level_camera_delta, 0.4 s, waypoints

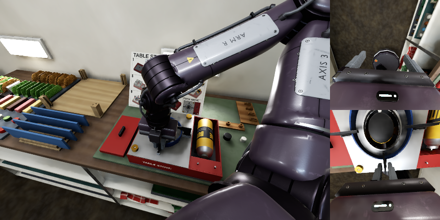R -19 413 262, 0 100 0, 97 0 -23, 16. L -539 376 -102, 0 100 0, 16 0 99, 110. Base. Head -36 43. Camera 538, 0 68 73, 100 0 0

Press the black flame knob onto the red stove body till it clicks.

R500490499500500500500 L500500500500500500500 B500500500
